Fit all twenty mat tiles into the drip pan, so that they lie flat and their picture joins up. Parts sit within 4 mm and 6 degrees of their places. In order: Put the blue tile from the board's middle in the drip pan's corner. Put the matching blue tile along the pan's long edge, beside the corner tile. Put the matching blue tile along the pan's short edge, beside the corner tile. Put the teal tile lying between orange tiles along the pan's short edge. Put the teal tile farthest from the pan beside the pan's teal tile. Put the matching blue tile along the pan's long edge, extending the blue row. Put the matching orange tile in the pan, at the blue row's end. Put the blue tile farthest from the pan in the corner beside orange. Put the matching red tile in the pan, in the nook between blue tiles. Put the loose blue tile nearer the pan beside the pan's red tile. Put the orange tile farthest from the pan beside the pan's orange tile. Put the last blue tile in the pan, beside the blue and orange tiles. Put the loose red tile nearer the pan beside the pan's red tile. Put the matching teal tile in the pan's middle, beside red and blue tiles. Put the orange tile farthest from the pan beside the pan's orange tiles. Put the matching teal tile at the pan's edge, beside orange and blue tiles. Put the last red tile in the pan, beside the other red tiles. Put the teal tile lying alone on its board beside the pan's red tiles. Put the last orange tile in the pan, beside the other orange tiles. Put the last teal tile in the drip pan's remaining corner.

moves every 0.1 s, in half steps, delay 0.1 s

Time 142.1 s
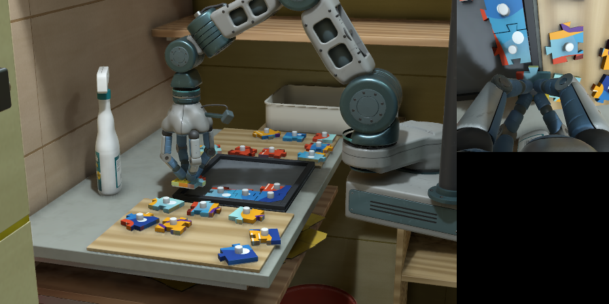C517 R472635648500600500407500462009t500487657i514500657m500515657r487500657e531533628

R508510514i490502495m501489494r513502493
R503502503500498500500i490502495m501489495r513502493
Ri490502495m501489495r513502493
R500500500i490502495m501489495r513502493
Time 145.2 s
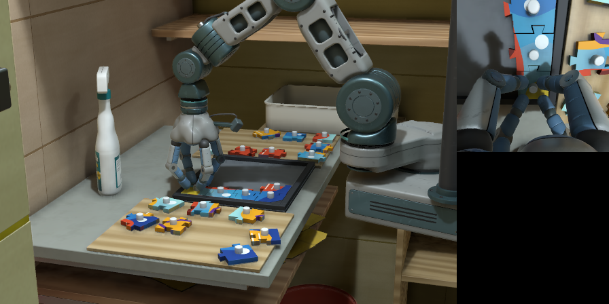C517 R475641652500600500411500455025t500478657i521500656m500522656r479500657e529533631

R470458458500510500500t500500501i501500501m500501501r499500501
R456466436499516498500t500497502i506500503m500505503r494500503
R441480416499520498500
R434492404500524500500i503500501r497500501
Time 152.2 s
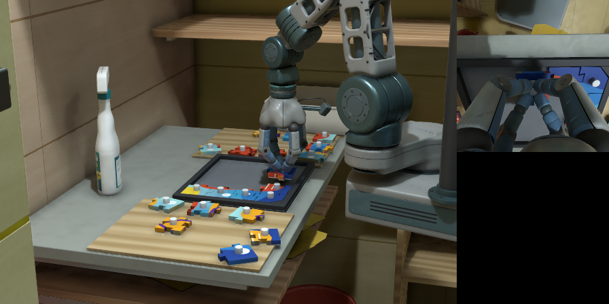C517 R524638666501600500410501456009t500486657i514500657m500514657r486500657e557524624

R500516500
R501514502
R501514502
R500512500
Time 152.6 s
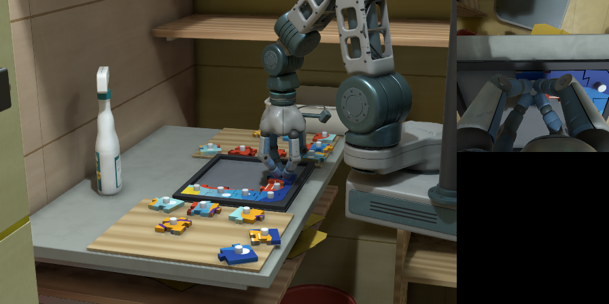C517 R524642666501600500410501456009t500486657i514500657m500514657r486500657e555524627

R500510500
hold
hold
hold
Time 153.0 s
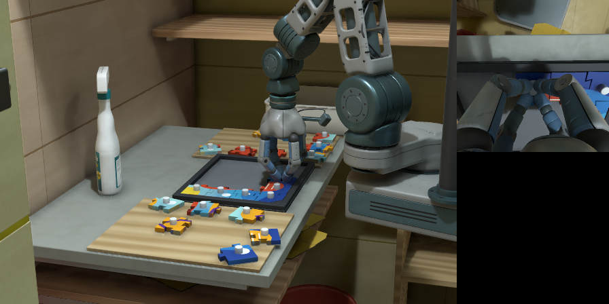C517 R524643666501600500410501456010t500486657i515500657m500515657r486500657e554525628

Rt500504498i494500497m500494497r506500497
Rt500499500i501500500m500499500r501500500
Rt500498500i502500500m500502500r498500500
Rt500496500i504500500m500504500r496500500
Rt500494500i506500500m500506500r494500500
Ri506500500m500507500r494500500
Ri506500500m500507500
hold
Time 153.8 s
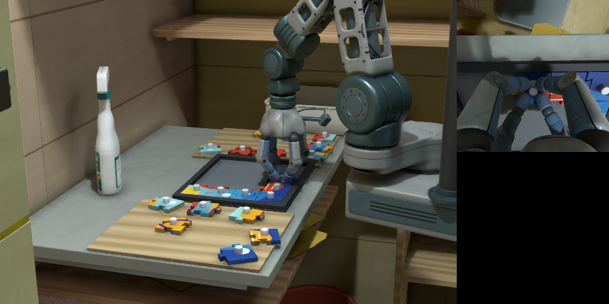C517 R524643666501600500410501456021t500480657i520500657m500520657r481500657e554525628

R500494500i501500500m500501500
R500480500i499500500
R500464494t500501500r502500500
R496454484500498500500t500504498i494500498m500495498r506500497
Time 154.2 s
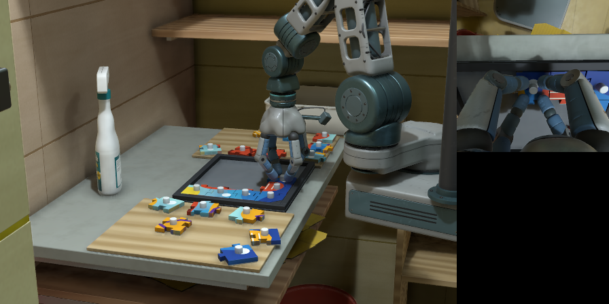C517 R524642666501600500410501456026t500479657i523500657m500523657r478500657e555524627

R491454463500494500500t500501500i499500500m500499500r502500500
R486462434498490501500t500498501i500500501m500499501r498500501
R481474406498486501500
R477486388500484500500
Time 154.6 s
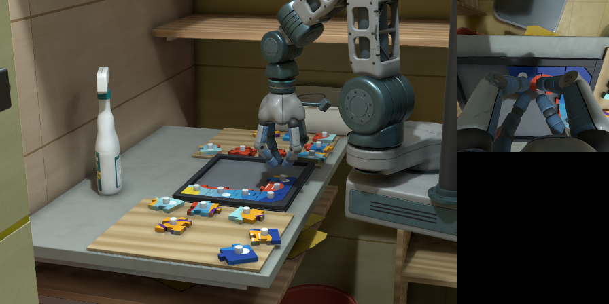C517 R523633658500600500412500452022t500480657i520500657m500522657r481500657e562523617

R475494378500484500500
R474498374500484500500
R472500375497482499500
R472502375497482499500e506502474
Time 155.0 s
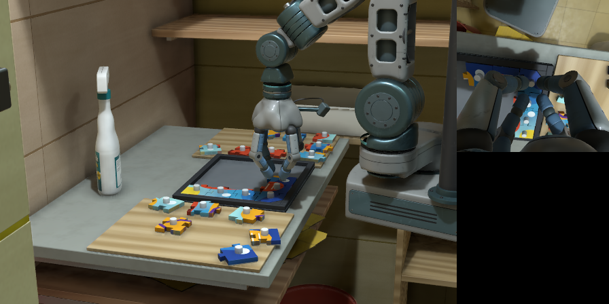C517 R518631634500600501418501443024t500478658i521500658m500521657r479500657e571523609

R474502374498482501500
R502500499500500500500
hold
hold
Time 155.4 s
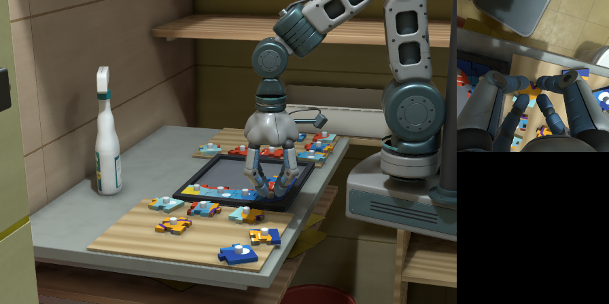C517 R515631615501600502424502435024t500478658i521500658m500521658r479500657e571523605

hold
hold
hold
hold
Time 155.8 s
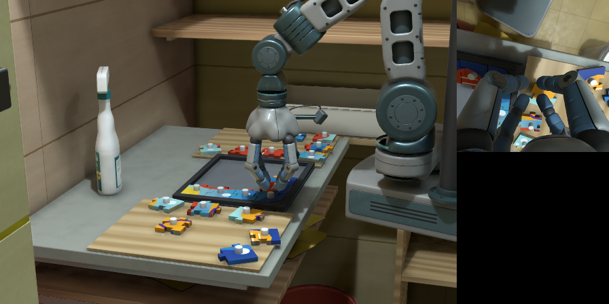C517 R516631620501600501422501437024t500478658i521500658m500521657r479500657e571523606

R497500497
R492500497
R489498494
R484498492
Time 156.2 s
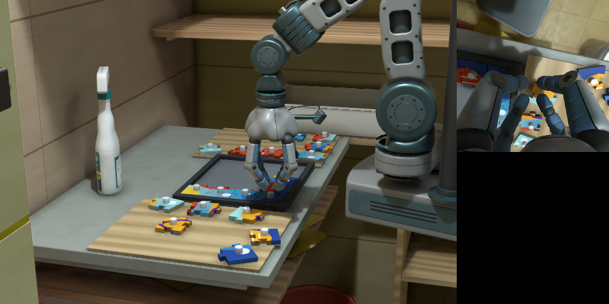C517 R515631620501600501422501437024t500478658i521500658m500521657r479500657e571523606

R479500487500498500500e485500511
R476500484e482498514
R472500485500498500500e479498513
R471500482e477500512
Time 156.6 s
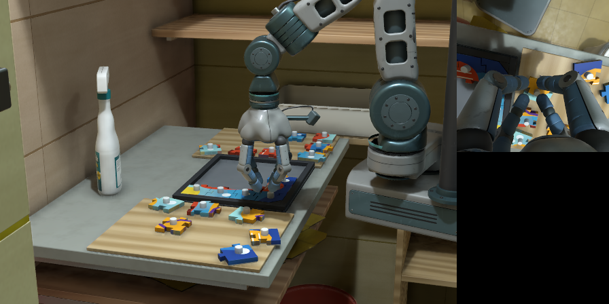C517 R511631618501600501422502437024t500478658i521500658m500521657r479500657e568523608

R469500478499496503500e475500513
R466500475e474500515
R468500474e470500517
R470500474500498500500e469502519
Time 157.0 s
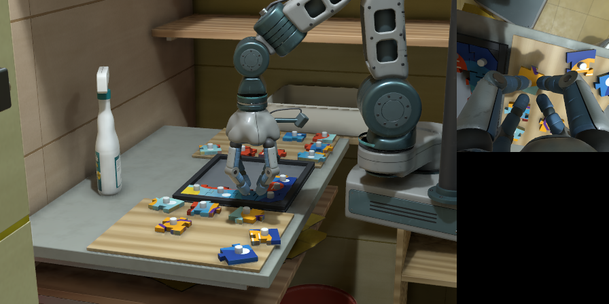C517 R504631613500600501424501435024t500478658i521500658m500521657r479500657e562523610

R470500474500496500500e469502519
R473500470498496501500e472502520
R475500471498496501500e472502522
R480500472498496501500e473500524
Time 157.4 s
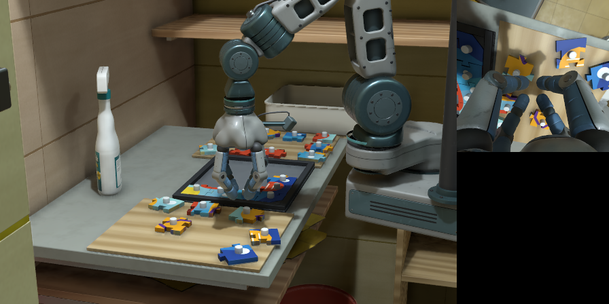C517 R498631607501600501425501434024t500478658i521500658m500521657r479500657e556523614

R484500472498496501500e474500526
R488500470498496501500e477500527
R493500473498496501500e478502526
R500500474498496501500e481502527
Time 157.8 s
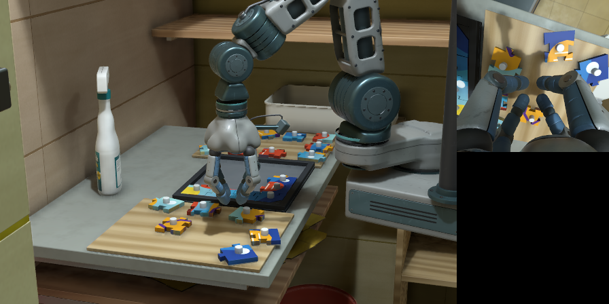C517 R495631601500600501427501432024t500478658i521500658m500521657r479500657e550523618

R505500474500496500500e485502526
R508500477500496500500e487502525
R512500478498496501500e489502526
R518500482e492500527
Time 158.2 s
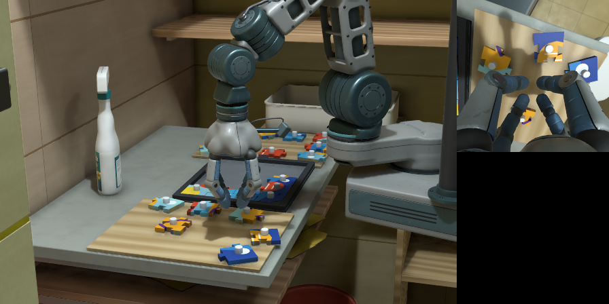C517 R495631596500600501429501430024t500478658i521500658m500521657r479500657e547524623

R521500483497496499500e493500525
R524500484e496502521
R524500486500496500500e498502520
R526500489e500502520
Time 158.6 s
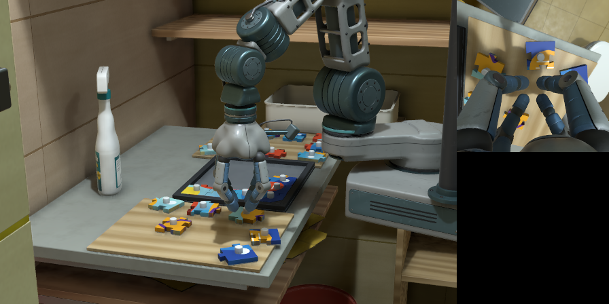C517 R499631592500600500430500428024t500478658i521500658m500521657r479500657e545524628

R527500491e501502519
R527502491499498498500e502502516
R525500492e504502514
R521500493498498501500e503500512
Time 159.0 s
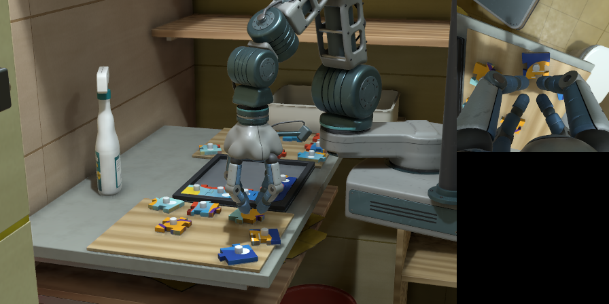C517 R505631590500600501431500427024t500478658i521500658m500521657r479500657e546524632

R517500495498498501500e505500511
R514500498e503500507
R512500497e502502506
hold
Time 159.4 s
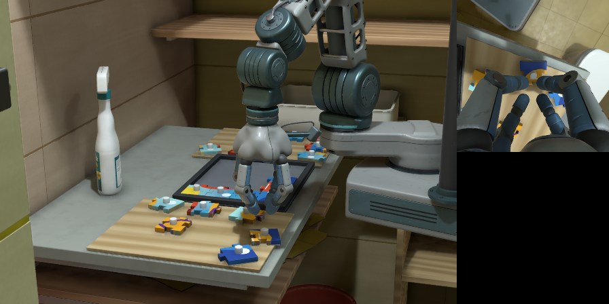C517 R509631589500600500432500426024t500478658i521500658m500521657r479500657e547524634

hold
R500500500
hold
hold
R500516500
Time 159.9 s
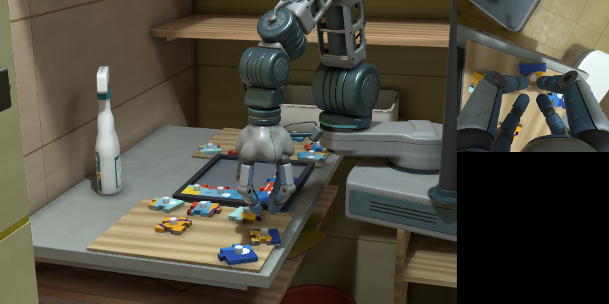C517 R510631589500600500432500427024t500478658i521500658m500521657r479500657e547524635

R503534501
R503546501501500497500
R503546501
R500536500
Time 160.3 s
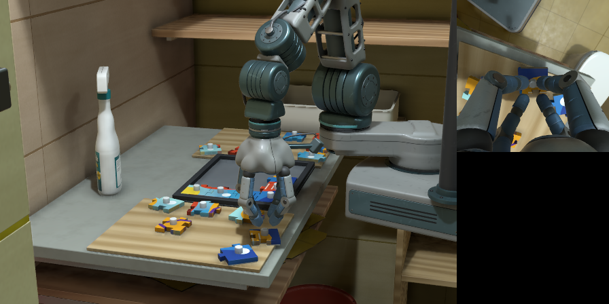C517 R510638589501600500432501427024t500478658i521500658m500521657r479500657e544525632

R500524500
R500514500
R500508500
hold
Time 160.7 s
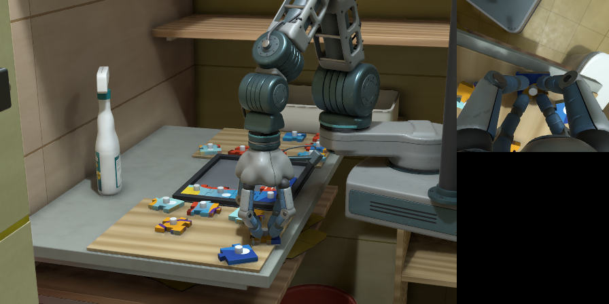C517 R510643589501600500432501427024t500478658i521500658m500521657r479500657e541527628

hold
Rt500506500i495500500m500495500r505500500
hold
Rt500506500i495500500m500495500r505500500
Rt500501500i494500500m500495500r505500500
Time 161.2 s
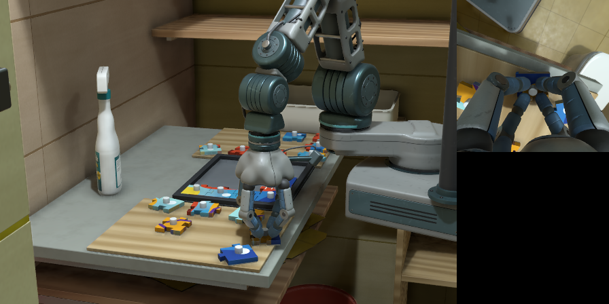C517 R510643589501600500432501427017t500483658i518500658m500518658r482500658e541527628

R500502500i495500500m500495500r505500500
Ri494500500m500500499r501500500
Rt500504499i496500498m500496498r504500498
Rt500507497i492500495m500491495r509500495
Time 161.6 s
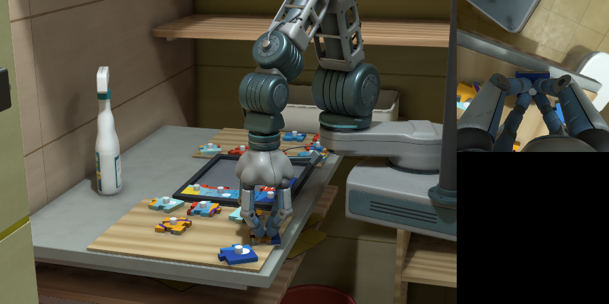C517 R510643589501600500432500426013t500484658i514500659m500516658r484500658e541527628

Rt500509495i488500492m500487493r514500492
Rt500508496r513500493
hold
Rt500507497m500488494r512500494
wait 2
R501496502
R501492502
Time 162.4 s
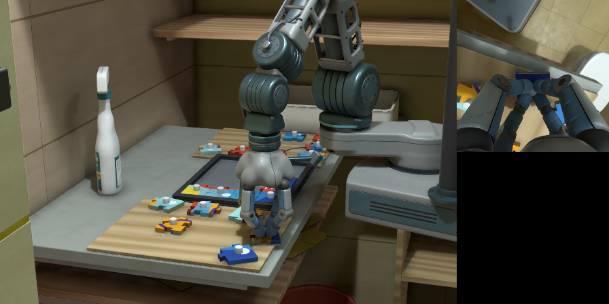C517 R510643589501600500432501427009t500486657i513500657m500514657r485500657e541527628

R500482500
R500474500
R502470510
R504468524500502500500
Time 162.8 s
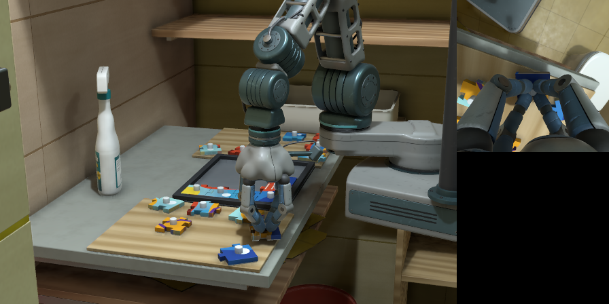C517 R510640589501600500432501427009t500486657i513500657m500514657r485500657e543526630

R511470554500506500500
R518476581500510500500
R524486605500512500500
R527494619500514500500e546494596
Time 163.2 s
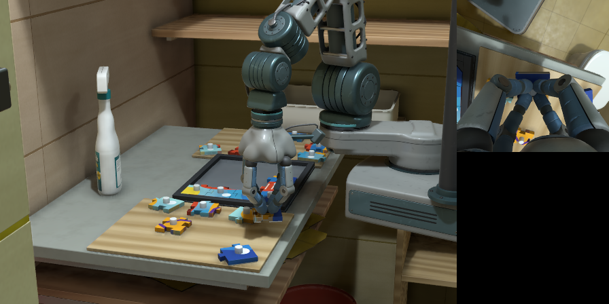C517 R512634599500600500429500429009t500486657i513500657m500514657r485500657e549524641

R528498625500516500500e548498601
R529498629502516499500e552500595
R529498627502514499500t500507496i489500495m501488494e559500584
R528500625502514499500e564500575
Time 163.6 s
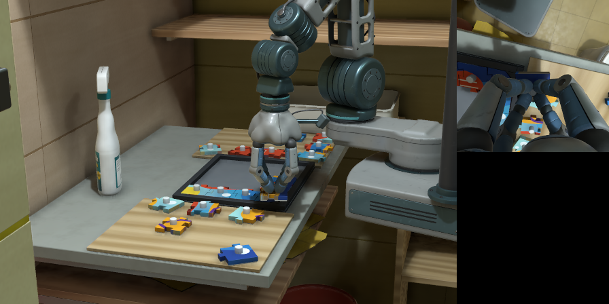C517 R517633625500600500422500437009t500486657i513500657m500514657r485500657e559523662

R529500627500516500500e567502563
R531500628499516498500e567502552
R528500625499514498500e565500542
R528500625502514499500e556500531
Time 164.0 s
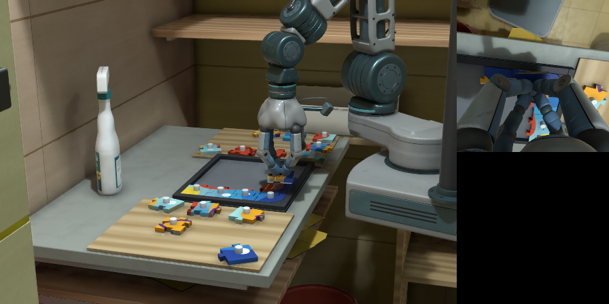C517 R523633651500600500416500445009t500486657i513500657m500514657r485500657e573523676

R525504613502514499500e544500523
R522508595502512499500m501487494r512501494e531504517
R515512567502508499500m501487494r512501494
R510512539i489501494m501487493r512501494
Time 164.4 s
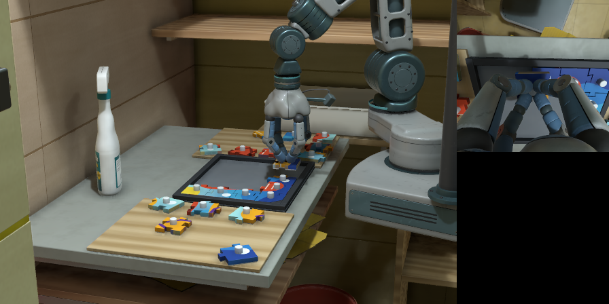C517 R527634674501600500411500453009t500486657i513500657m500514657r485500657e583523681

R502510516503502501500i489501494m501487493r512501494
Ri489501494m501487493r512501494
R500500500500502500500i489501494m501488493r512501494
Ri489501494m501487493r512501494
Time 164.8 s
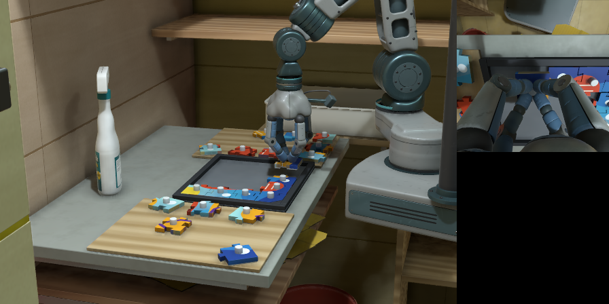C517 R529636680500600500411501455009t500486657i513500657m500514657r485500657e583524682

Ri489501494m501487493r512501494
R500506500i490501494m501487493r512501494
R501518497i490501494m502487493r512501494
R501526497i490501495m502487493r512501494
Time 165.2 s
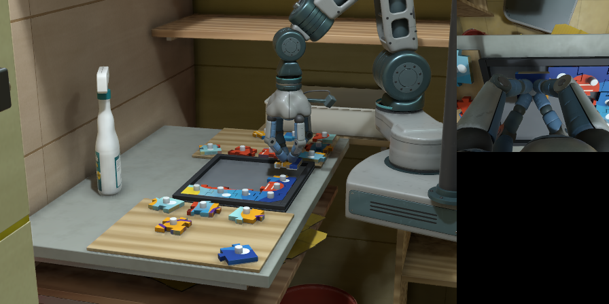C517 R529636679501600500410501456009t500486657i513500657m500514657r485500657e582524682

R501522497i489501495m502487493r512501494
R500516500i490501495m502487493r512501494
R500512500i489501495m502487493r512501494
R500512500i489501495m502487493r512501494
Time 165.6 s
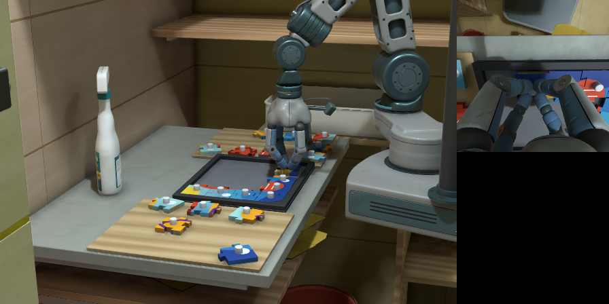C517 R529641679501600500410501456009t500486657i513500657m500514657r485500657e579524682

R500512500i490501495m502487493r512501494
R500508500i490501495m502487493r512501494e498506501
Ri490501495m502487493r512501494e503504501
Ri490501495m502487493r512501494
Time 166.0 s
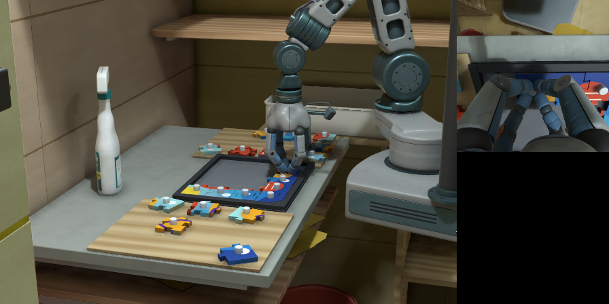C517 R529643679501600500410501456009t500486657i513500657m500514657r485500657e577525682

Ri490501495m502487493r512501494
Ri490501495m502487493r512501494
Rt500505498i493501497m501490495r509501496
Rt500502499i498500499m500497498r503500499
Rt500499500i501500500m500501500r499500500
R500502500t500497500i503500500m500503500r497500500
Rt500495500i505500500m500505500r495500500
Rt500494500i508500500m500506500r494500500
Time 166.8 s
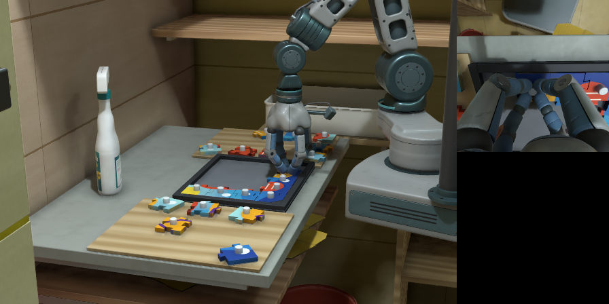C517 R529643679501600500410501456013t500484657i515500658m500516657r484500658e577525682

Ri508500500r494500500
Ri507500500r494500500
R500498500i505500500m500503500
R500486500
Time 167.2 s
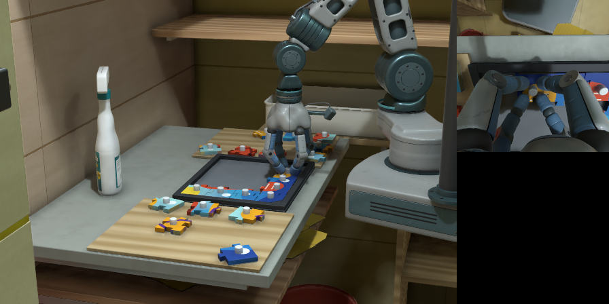C517 R529643679501600500410501456023t500479657i522500657m500521657r478500657e577525682

R499472498i499500500m500501500r501500500
R496458491i497500500m500499500r502500500
R493452477500498500500
R484454450500492500500r502500500
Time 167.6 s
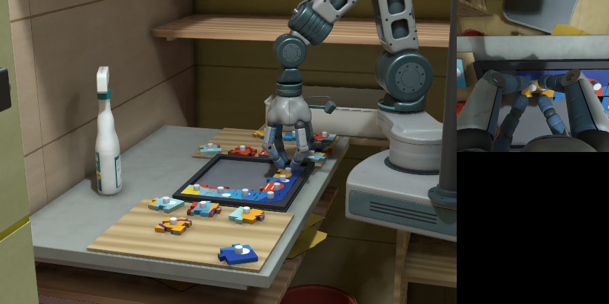C517 R529638678500600500410500456025t500479657i523500657m500523657r477500657e581524682

R476464426500488500500
R468478403500484500500
R465490389500482500500
R464498381499480498500
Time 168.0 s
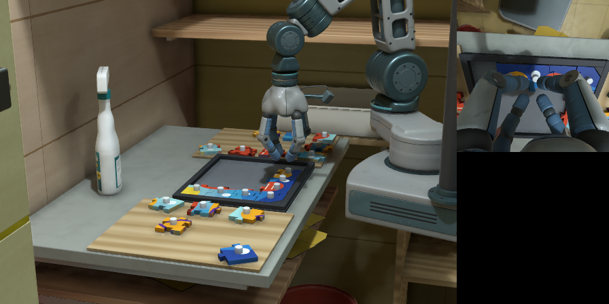C517 R524630664500600500414500449024t500479657i522500657m500522657r479500657e581524680

R464500381499480498500
R464500381498480501500e438512450
R464500383498482501500e443516446
R467502384498482501500
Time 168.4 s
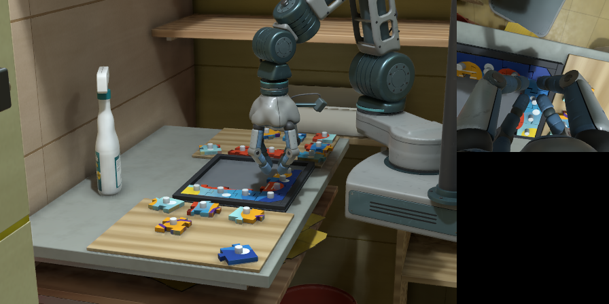C517 R517630639501600501422501437024t500479657i522500657m500522657r479500657e568525671

R462502382498480501500
R462500382498480501500
R464500383498482501500
R464502383498482501500
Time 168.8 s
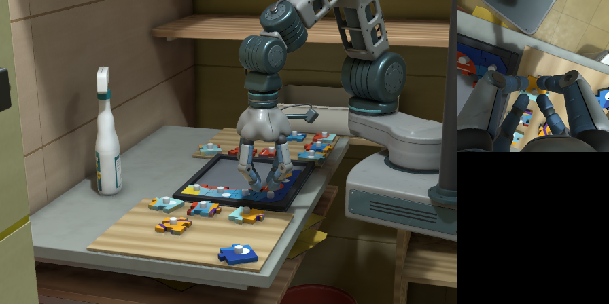C517 R510630614501600501432501427024t500479657i522500657m500522657r479500657e555529657

R463502383498480501500
R463500383499480503500
R465500385499482503500
R469502394500484500500
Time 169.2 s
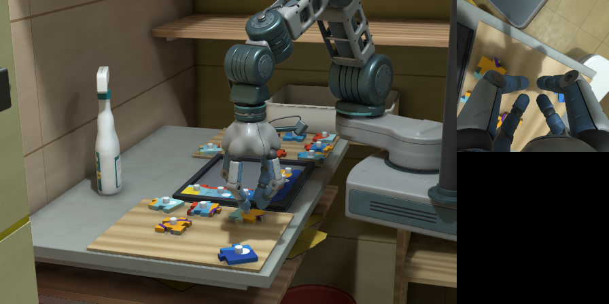C517 R503630590501600500442501418024t500479657i522500657m500522657r479500657e543534640

R472502412500486500500
R482504440498490501500
R490504465498494501500
R496502486
